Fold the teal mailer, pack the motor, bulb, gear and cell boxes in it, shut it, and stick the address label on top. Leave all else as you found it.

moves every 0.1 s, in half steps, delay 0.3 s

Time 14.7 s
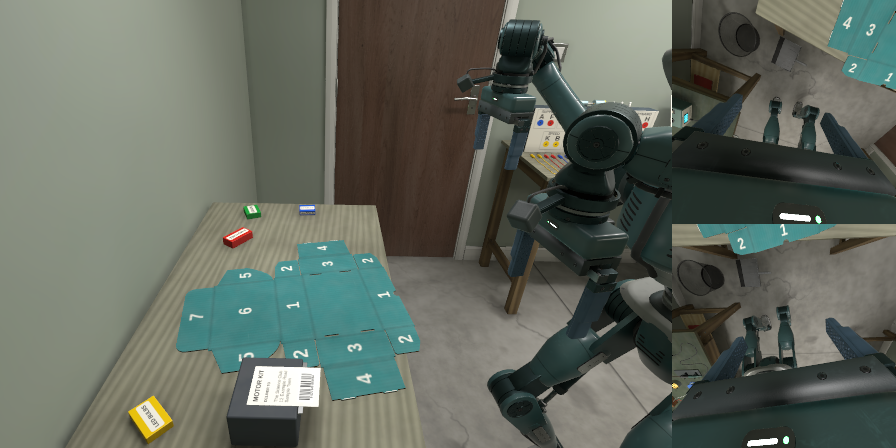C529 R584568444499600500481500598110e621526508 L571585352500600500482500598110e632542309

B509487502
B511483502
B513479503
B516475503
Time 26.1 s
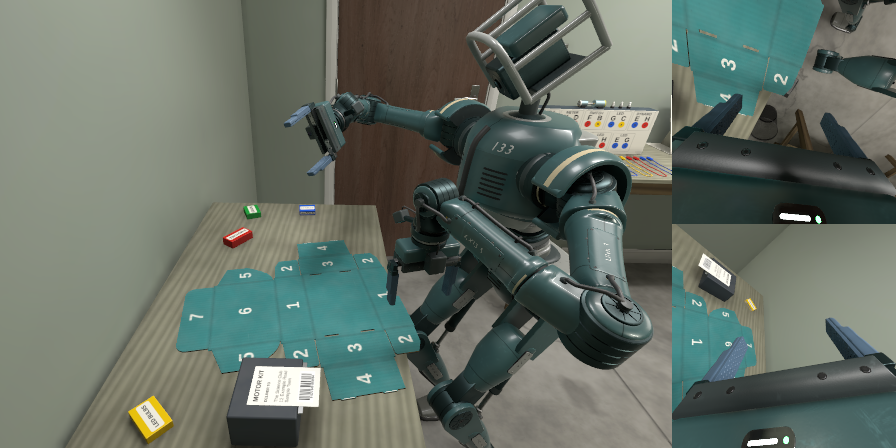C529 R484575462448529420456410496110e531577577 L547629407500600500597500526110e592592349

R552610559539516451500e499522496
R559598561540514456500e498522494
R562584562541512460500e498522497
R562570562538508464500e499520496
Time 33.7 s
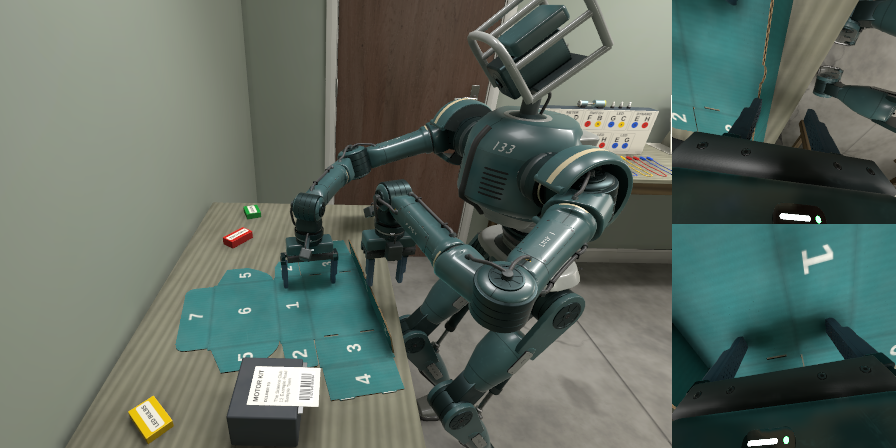C529 R489658455499600499402499482110e519603524 L535640435499600499598501519060e566596368

R506532501 L489554498501500504500
R503522501 L472532495500500510460
R502514499 L466518492497500514460
R500506500e497494499 L467514494497500514460
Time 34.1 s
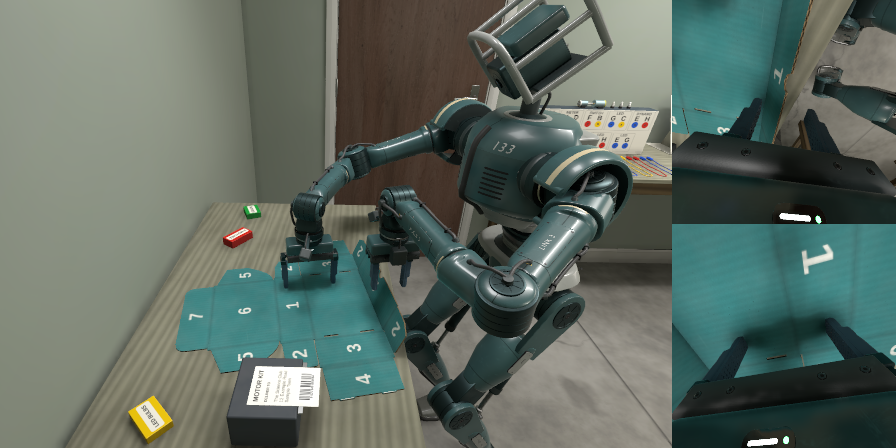C529 R489658455499600499402499482110e519603524 L537646436499600499598501519056e567598367

L479508495498500508467
R500506500
R502504499
hold
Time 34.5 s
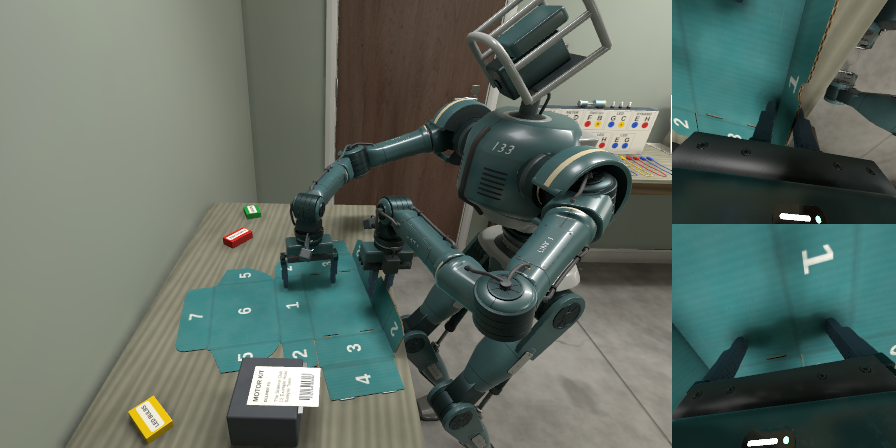C529 R489658455499600500402499481110e519602524 L531650435490600498598510519020e567600367

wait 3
L500504500
hold
L501504502
hold
hold
R505464504
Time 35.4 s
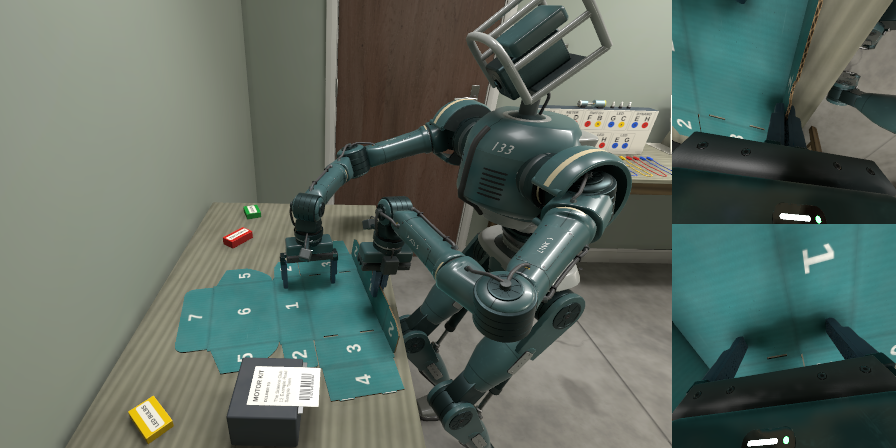C529 R489658455499600499402499481110e518602524 L530650434489599498598511519002e568600367

R512426511500500500489
R532418526499500503500
R558442545501500504483
R573458557499500506500
R578466561499500506488
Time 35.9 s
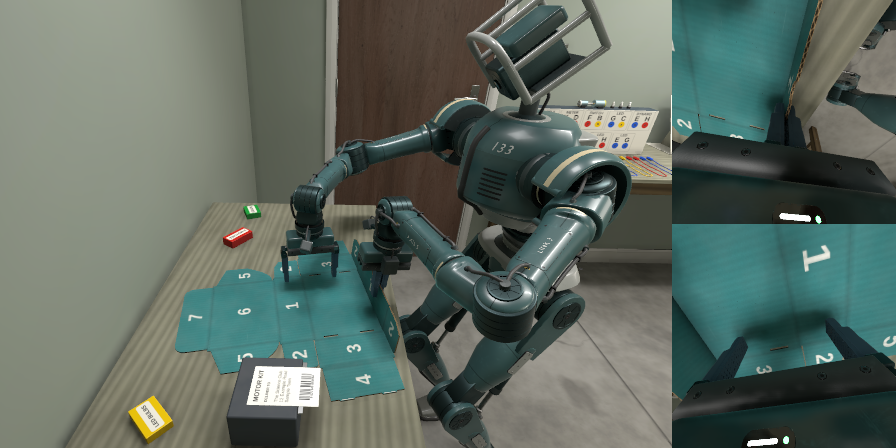C529 R490651456499600499402499481106e517599526 L530650434489599498598511519002e567600367

R578472561499500506500
R578474561499500506482e512492567
R579476562499500506500e514488566
R582482563501500504467
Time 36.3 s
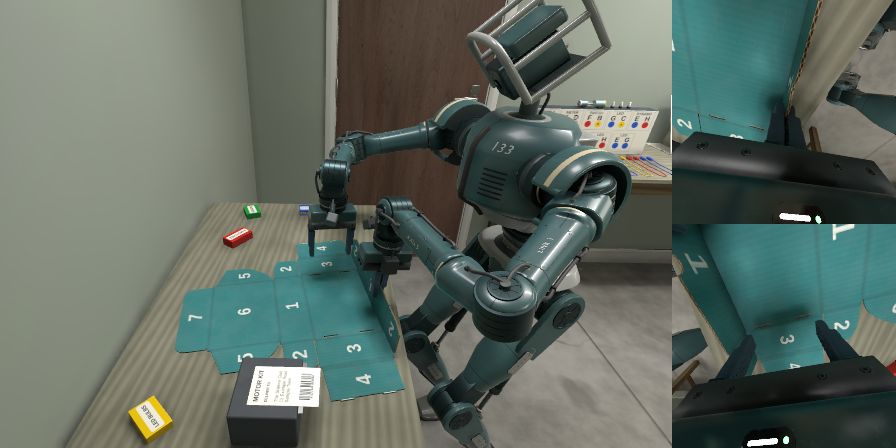C529 R504641466495600498402494481080e518597541 L530650434489599498598511519002e567600367

R581500561
R573524557502500499477
R546560539
R516582516
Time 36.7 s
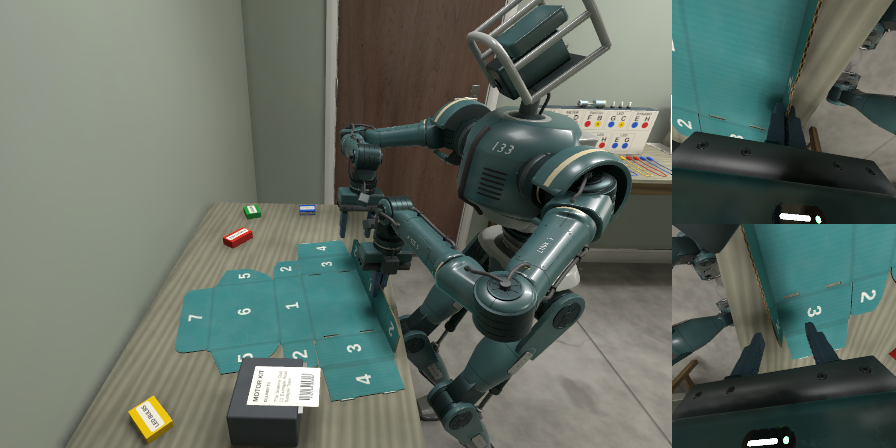C529 R520636479489599497402489481053e520595554 L530650434489599498598511519002e567600367

R481562496500500500504
R454524486500500500519
R446504471
R455500456500500500525
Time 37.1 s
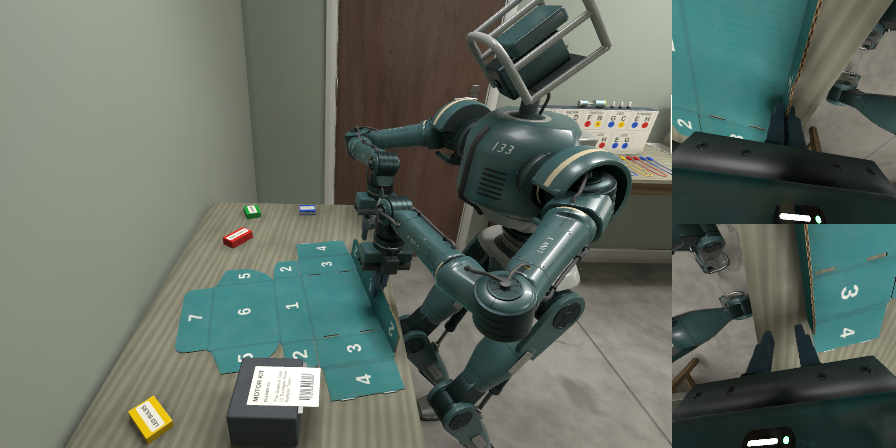C529 R530646487490599498402489481030e525601562 L530650434489599498598511519002e567600367

R472500444
R484500438500500500520
R498502436
R505502436
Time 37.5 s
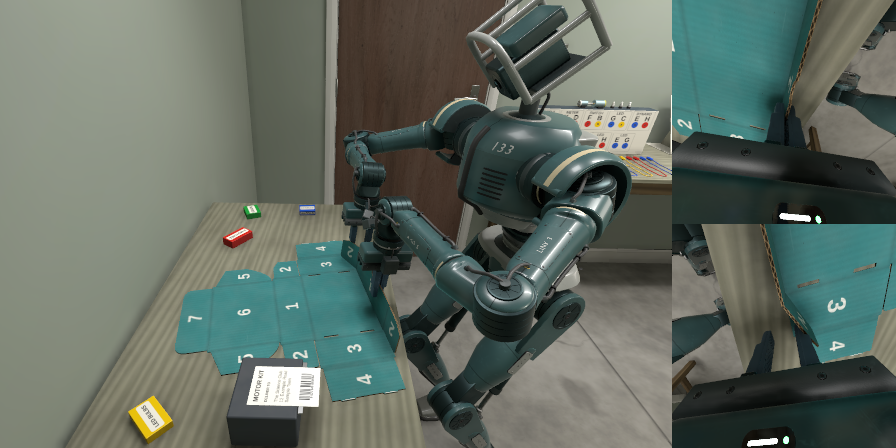C529 R520649482490599498402490481033e524602558 L530650434489599498598511519002e567600367

R512502436498500501497
R514500439498500501480
R513498462
R508498487500500500476
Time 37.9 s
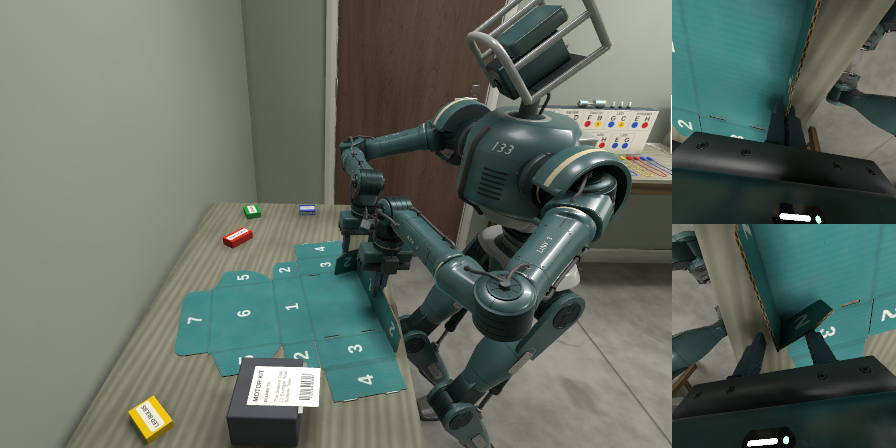C529 R519649469490599498402490481053e520603544 L530650434490599498597511520002e567600367

R507498500
R508498502499500498475
R508498502
R507498503
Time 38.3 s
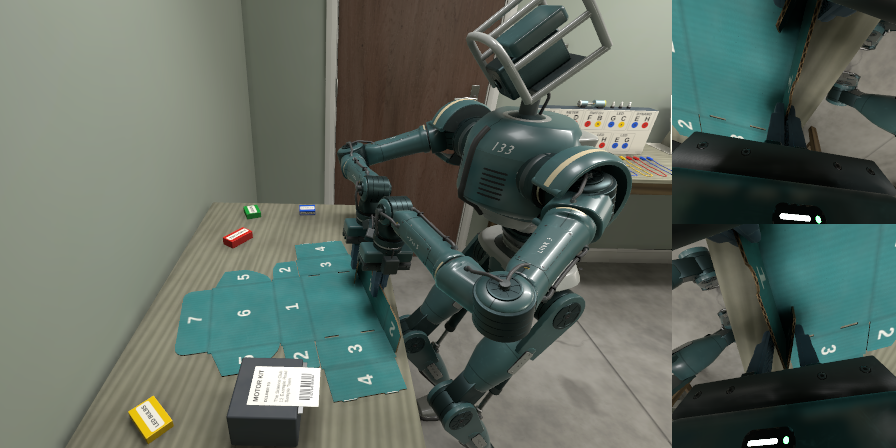C529 R521649461489599498402489482029e519604536 L530650434489599498597511519002e567600367

R507498503
hold
hold
R503498501
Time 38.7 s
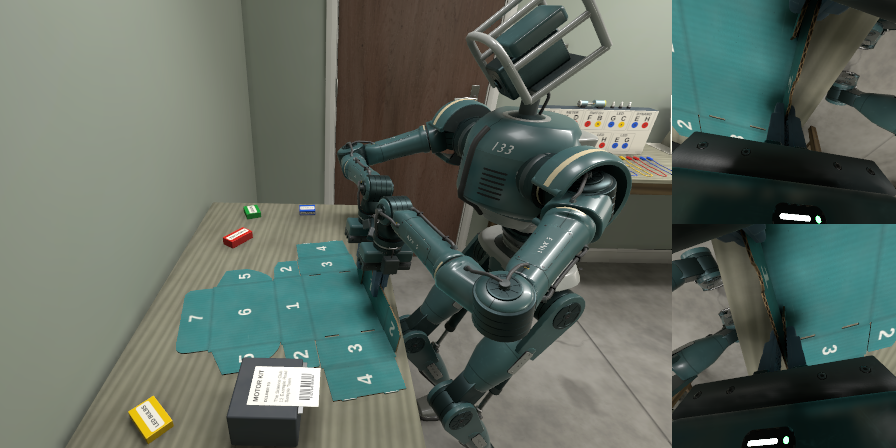C529 R523649461489599498402489482010e519604536 L530650435490599498598510519002e567600367

L498504497500500500518
hold
L498496497500500500522
L503456493
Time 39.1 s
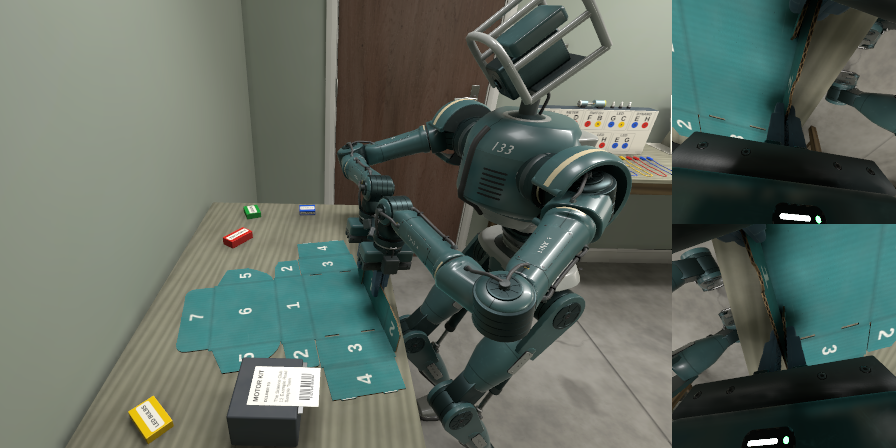C529 R523649461489599498402489482009e519604536 L531650435490599498598510518003e567600367

L510422483501500502507
L527430455
L544464426
L553488411
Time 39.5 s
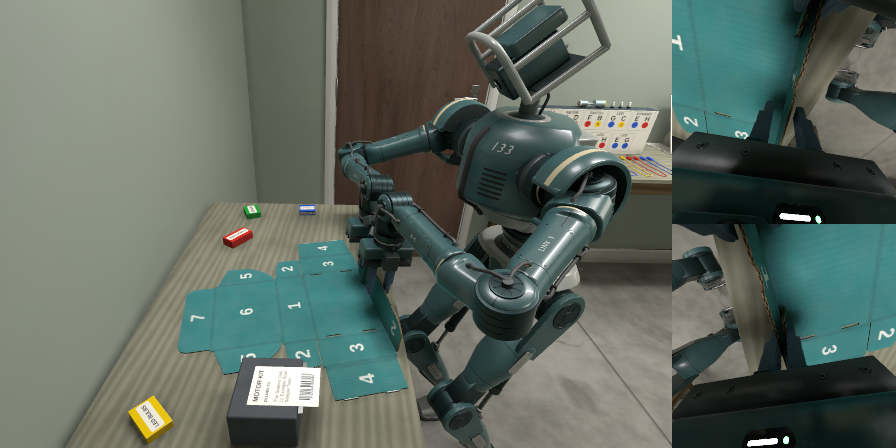C529 R524648461490599498402490482009e519604536 L531645433490599498598510518032e567598367

L556498408
L553506411
L548522418
L529556446e569504477
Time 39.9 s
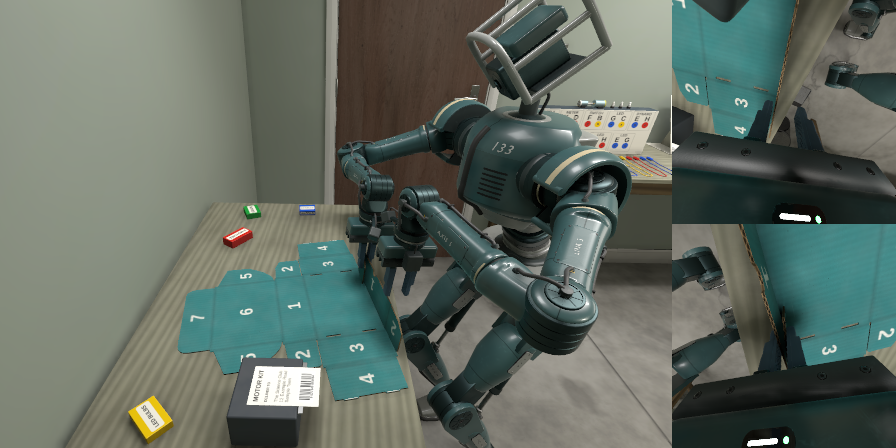C529 R523648461490599498402490482009e519604536 L540637418489599499598511518032e579593355

L506582477497500499503e527516494
L473564492
L450526498500500500518
L441504509
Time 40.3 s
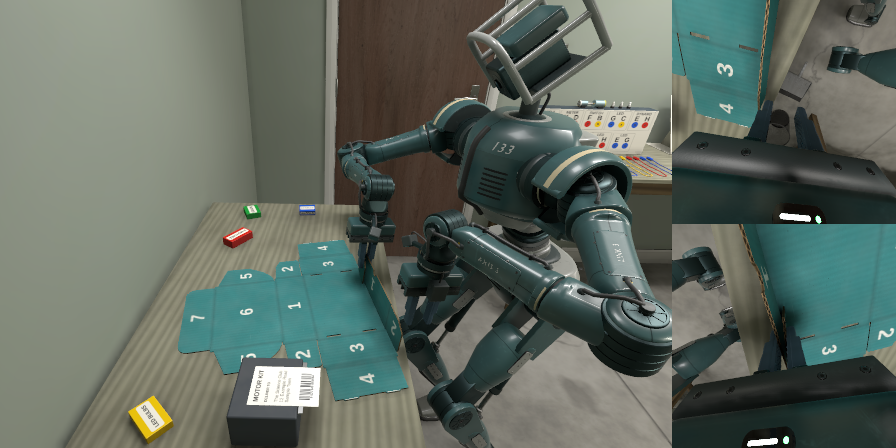C529 R524648461490599498402489482009e519604536 L548643405489599499598511518032e599592346

L443502522500500500512
L451504538
L462506550
L473506560
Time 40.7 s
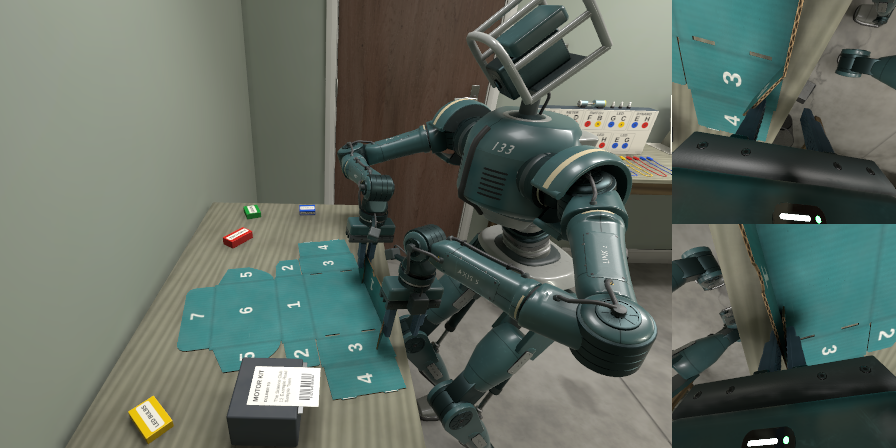C529 R523648461490599498402490483009e519604536 L538651405489599498598511518054e594595348

L482508563501498497495
L486500565
L491498562500500500481
L498498540
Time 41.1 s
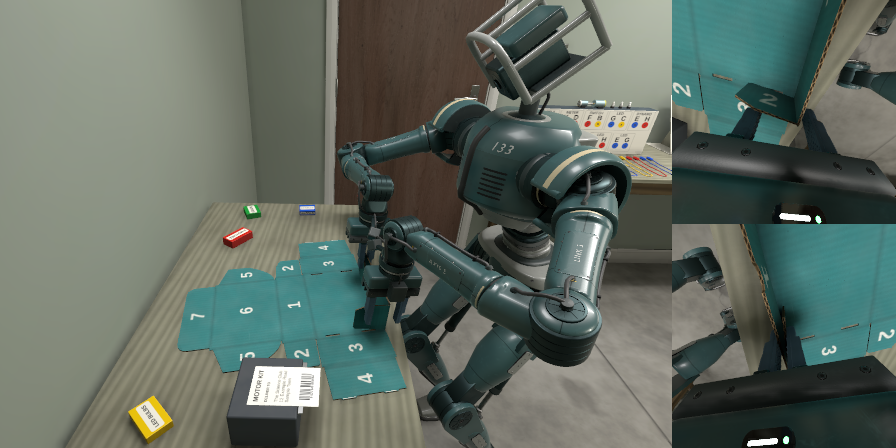C529 R523649461490599498402490482009e519604536 L531651415490599498598511518055e582598355

L504498517500500500475
L508498504
L507496503500500500490
L507496503501502502491
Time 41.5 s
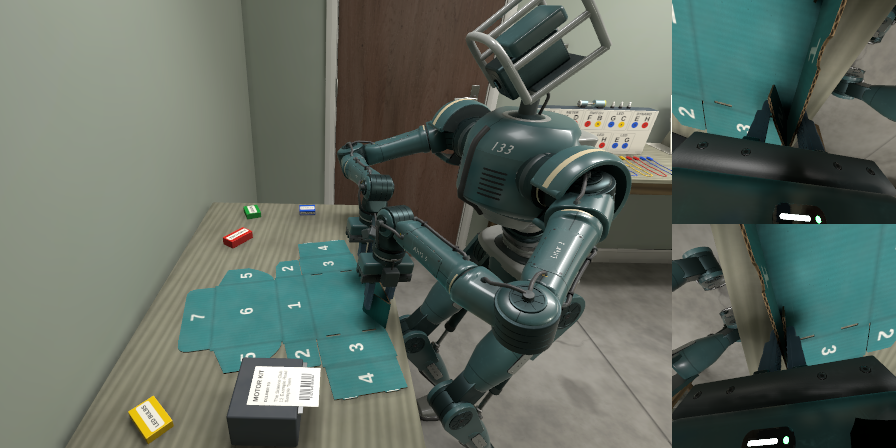C529 R523648461490599498402490482009e519604536 L529651425490599498598510519029e574600362

L506496501501500502493
L503496501501500502495
L501496502500500500495
L501498502501500502495
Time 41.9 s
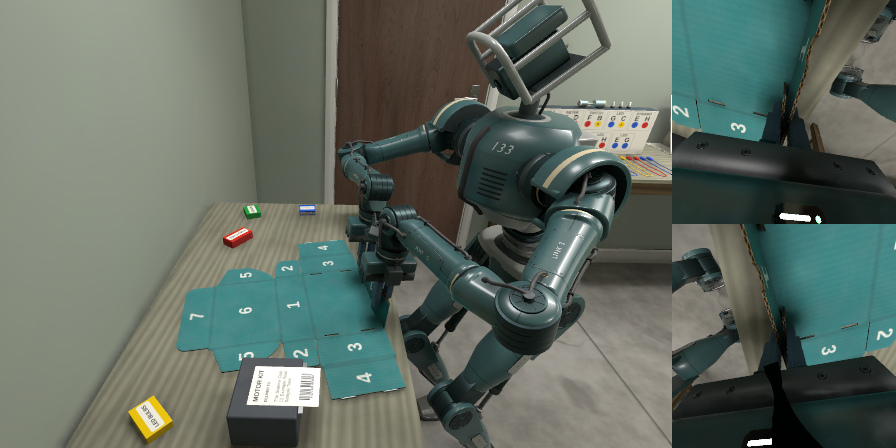C529 R523648461489599497402489482009e519604536 L531651426490599498598510518010e574600362

hold
L500498500501502502500
hold
hold
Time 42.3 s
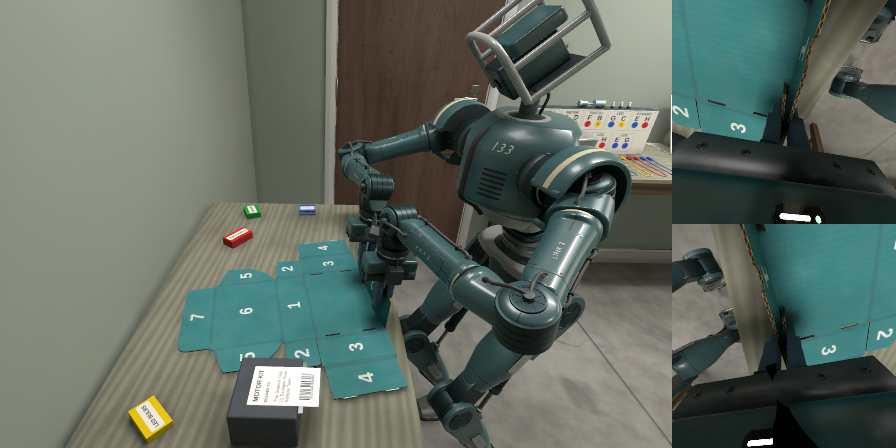C529 R523648461489599497402489482009e519604536 L532651426490599497598510519009e574600362

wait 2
R488504508502498499532 L492500491501502502532
R479506515502498499540 L485502481501502502540
R480506524502500499540 L490504471501500502540
R487504531500500500537 L501504466500500500540
R492502534e503492537 L507502464
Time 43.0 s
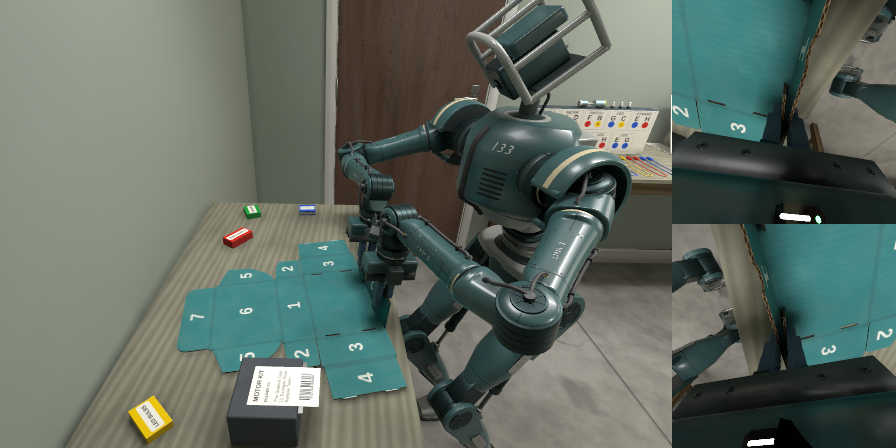C529 R523648461489599497402489481015e519604537 L531651425490599497598510519012e574600361

R495502535500500500521 L508500466500500500524
R495500535 L508500466
R495500535500500500504 L508500466500500500507
R495500535 L509500467
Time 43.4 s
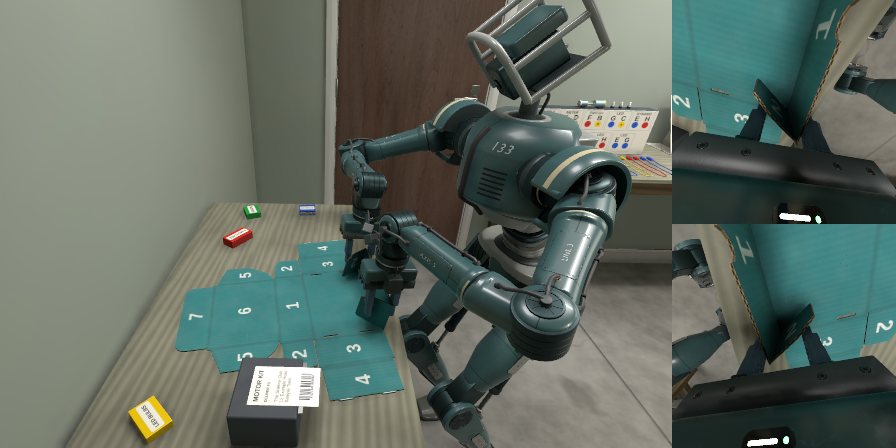C529 R520649467489599497402489481051e520603543 L530651419490599498598511518048e578599358

R497500534 L511500466
R497500534 L511502466
R494496533502500499497 L506496467500500500496
R479468529502504499500 L489466466500496500500e513472487
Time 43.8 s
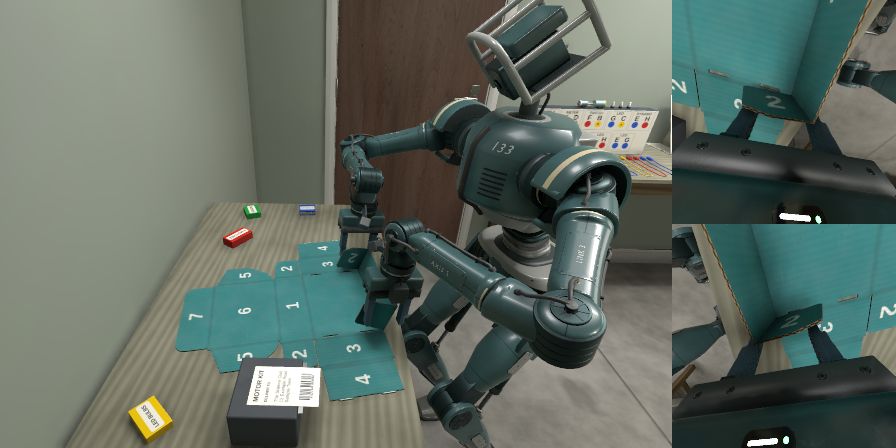C529 R519649475489599497402489481064e521602551 L532651412490599498598511518064e584598353

R460440523500510500489 L469436468500490500487
R442440515499530498500 L449440482502470499500
R436464512499550496489 L438464499503448498490
R437486507498562494500 L438488508505436497500
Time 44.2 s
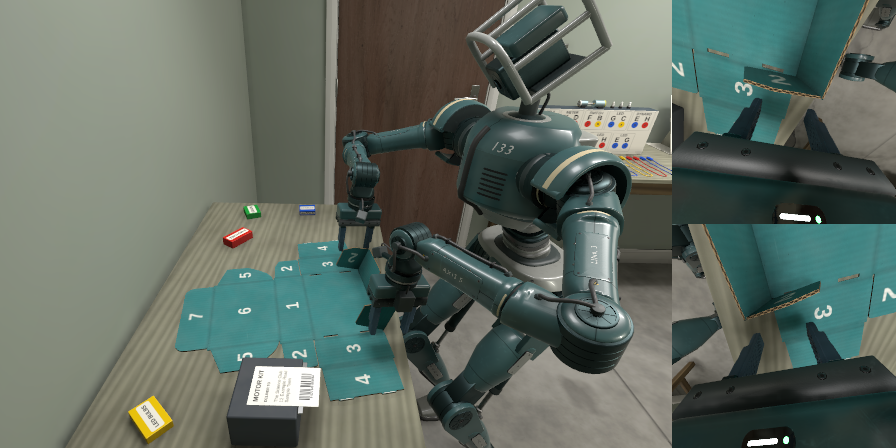C529 R517647481490599498402490482061e523600557 L533649405490599498598511519060e589595350

R440498505498566497490 L440498512505434497490
R445504501498568497500 L441504513503432498500
R445506501498568497490e494498485 L441504513503432498490
R445506504498566497500 L442504515503432498500
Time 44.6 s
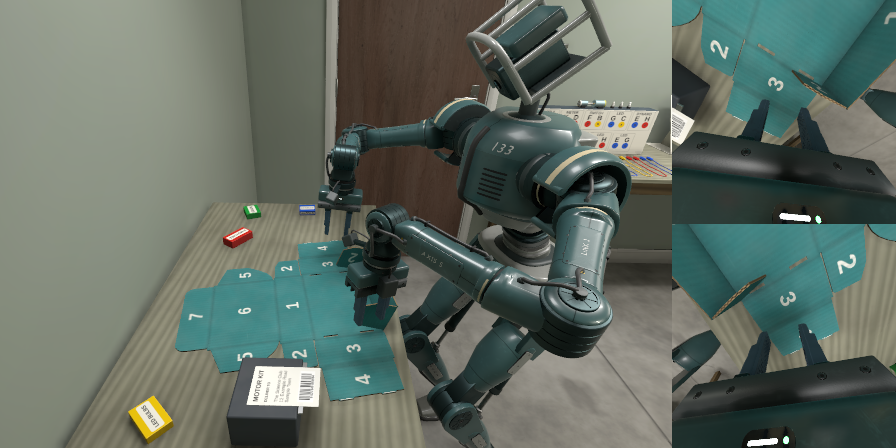C529 R504638484492600499401492513041e522596557 L521640403492600497587508549041e581592354

R445504504498566497490 L442504515503434498490
R445506501498566497500 L444506517504434499500
R445506501498566497494 L441506516504432499493
R445508501498566497500 L441508516503432498500
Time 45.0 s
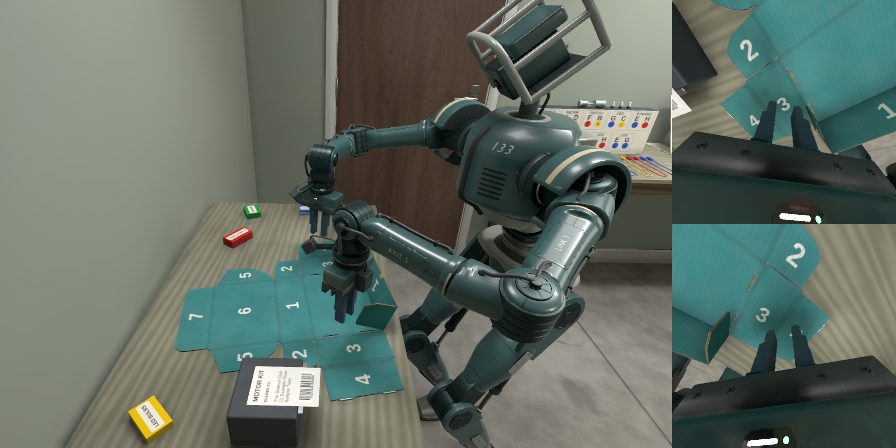C529 R492639485495600501419495558022e521596554 L509641406496600497553505585022e571594362

R443514502498564497495 L439514520503436498495e460500554
R446538498498550497500 L442538525503452501500e462504555
R453558496499534498500 L449558525503470501500
R472546498500516500500 L470546516500486500500
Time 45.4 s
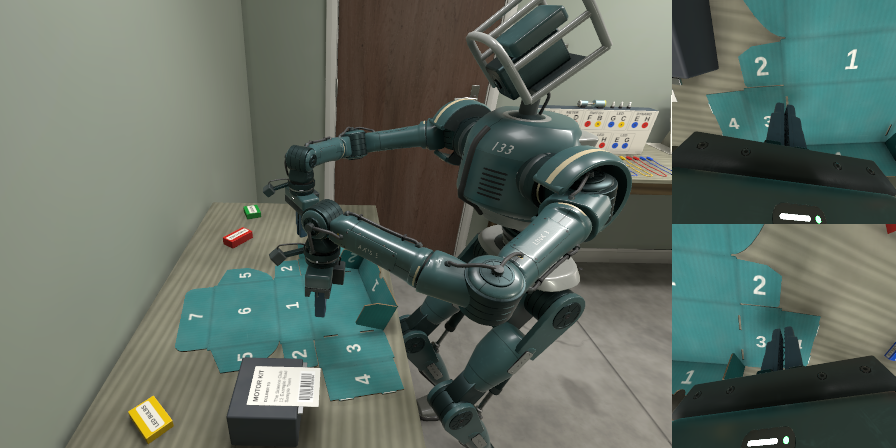C529 R481640485498600500456499590004e519597549 L496642409499600498507502600003e561595372

R490518500 L488518508
R500500500501500502500 L498500501
hold
hold
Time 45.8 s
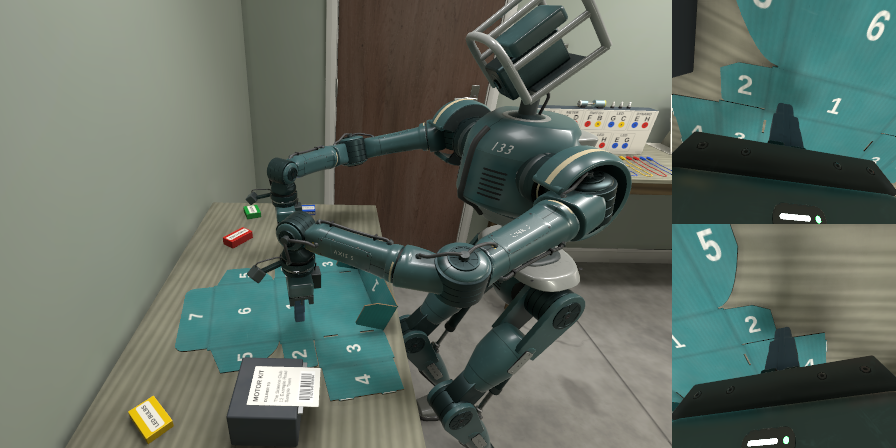C529 R472648485501600499481501598000e519600543 L487650414501600500482500598000e555597383

R500522500508500502500 L499522498
R500542500517502503500 L499540498500502500500
R502544499514502503500 L497542499
R500530500 L498530501
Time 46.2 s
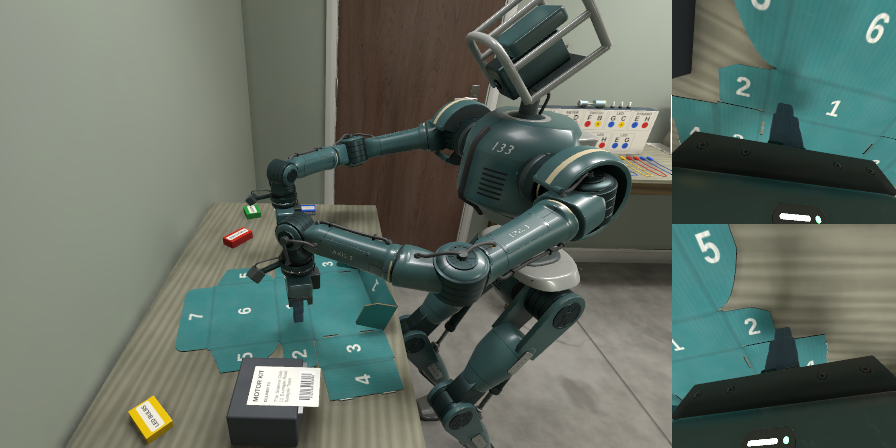C529 R471649485500600500481500598000e519600543 L486651414500600499481501598000e555597383

R501522502 L500522500
R500520500 L502522499
R500512500
L502516499
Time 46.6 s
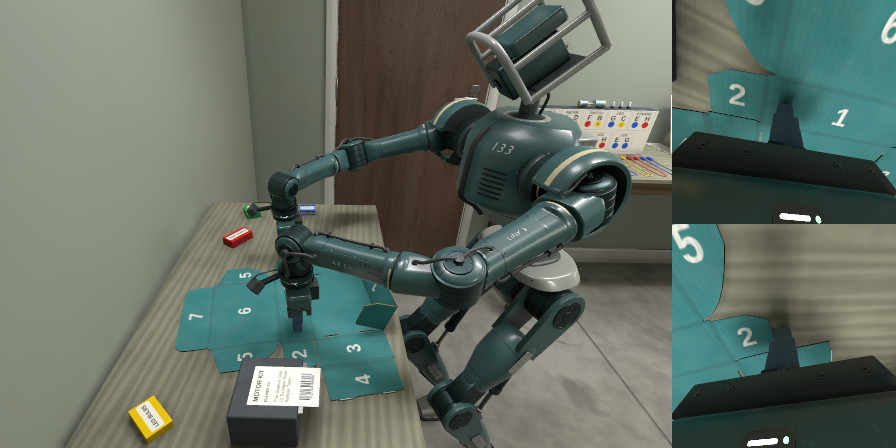C529 R471657485498600508483492598000e519603539 L486658414500600499482501598000e555600385

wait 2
R499504496 L502524499
R500504490 L502530499
R501506484
R501506484 L502532499
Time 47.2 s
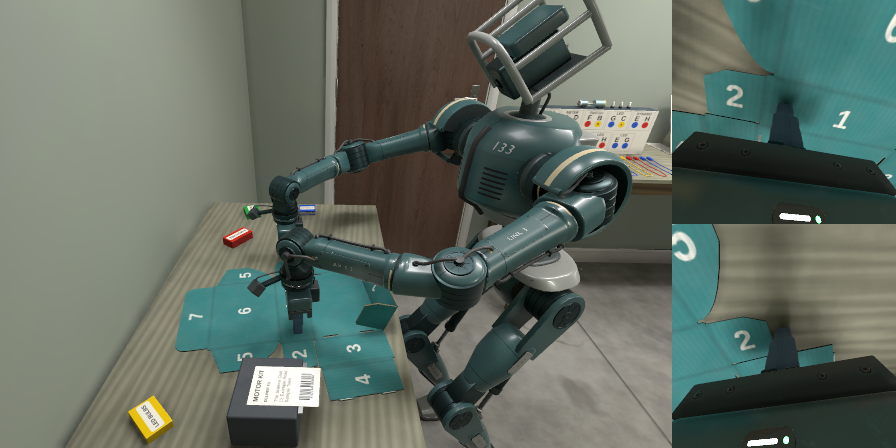C529 R472659485498600508483492598000e519604539 L486659414500600499482501598000e555601385

R502506482
R502506482
R502498482499498498500e496492491
R501490480 L500532500502500499500
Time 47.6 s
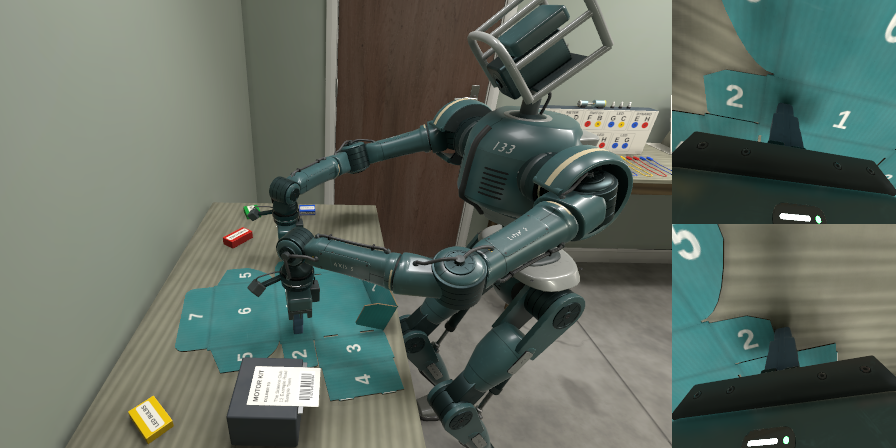C529 R472659483498600508483491598000e519604537 L486659414499600499482501598000e555601385

R501476477
R502466472
R505462465491498497500
R503468466488498496500
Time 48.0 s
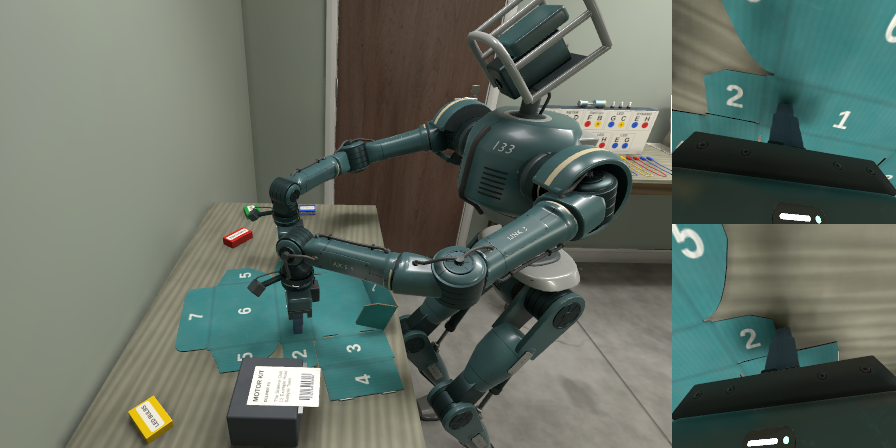C529 R472658483498599510483490598000e519602536 L486659414500600499482501598000e555601385

R497500499492498498500
R492534534500500500500
R492550537504500499500
R493540512502500499500
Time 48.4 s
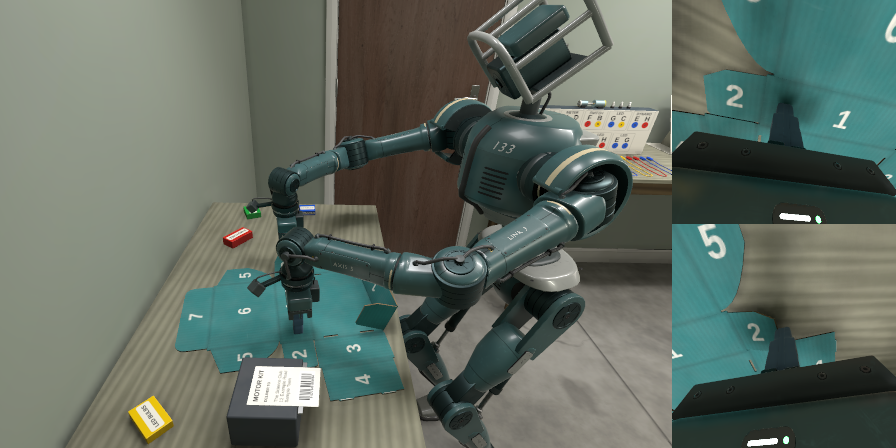C529 R472650480499600507483493598000e518600536 L486659414500600499482501598000e555601385

R500524486494500499500
R502508472489502498500
R502490474489500498500
R501476477489500498500
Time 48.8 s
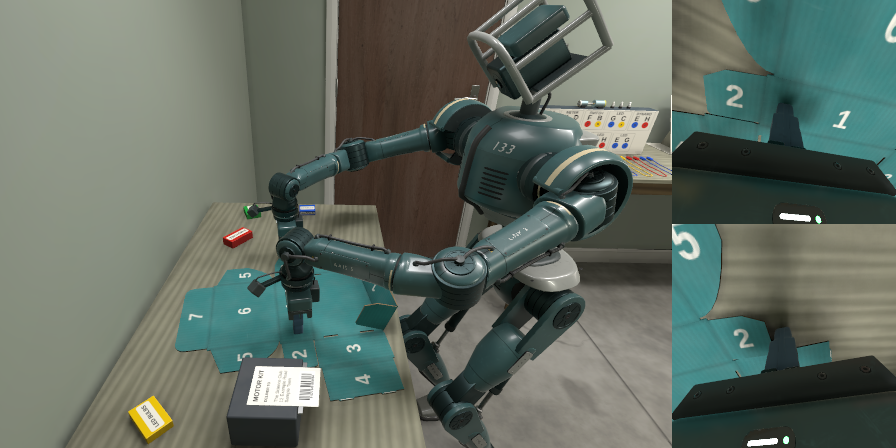C529 R472657485499600508482492598000e519603539 L486659414500600500482500598000e555601385

R501462470
R505458461e490478482
R506458445e490474468
R508464434
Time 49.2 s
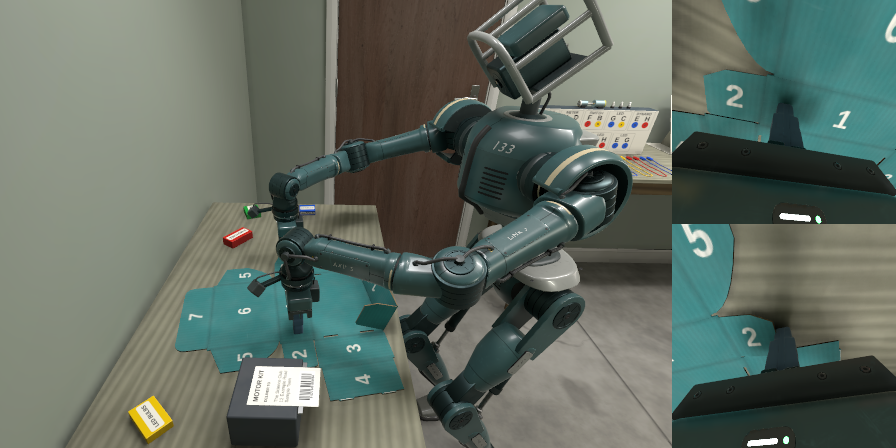C529 R472656482499600502482498598000e519603539 L486659414500600499482501598000e555601385

R511478424
R509490428
R509506431
R508526434
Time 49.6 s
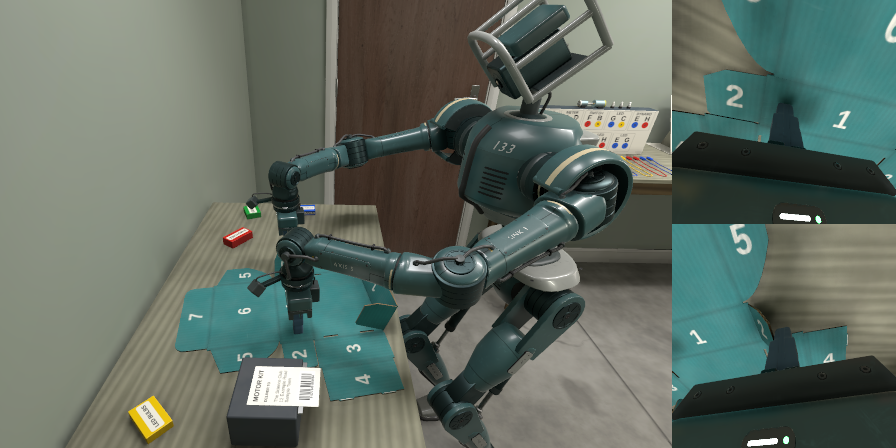C529 R474646473500600500482500598000e517598533 L486659414500600499482500598000e555601386

R508546444
R505556458
R502550474
R499536488 L502526499
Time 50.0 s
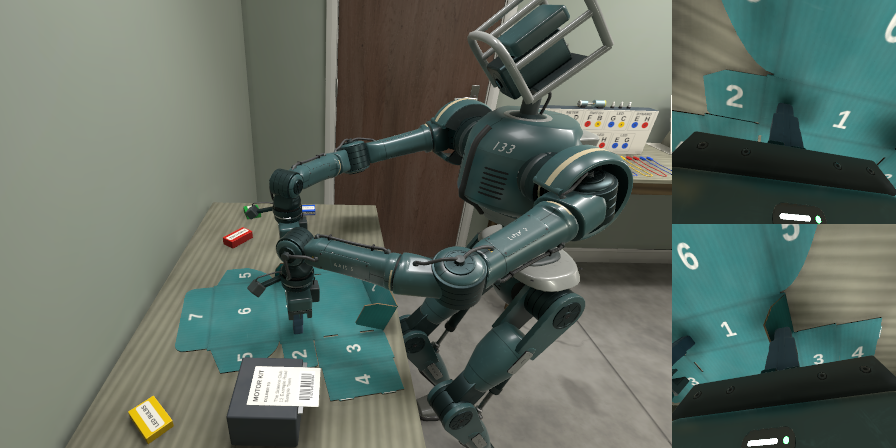C529 R477647458500600500482500598000e518598521 L486659414500600500482500598000e555601385

R498528497 L502496492
R497524499 L504466481499500498500
R497520499 L509460450496500501500
L513478423494500499500
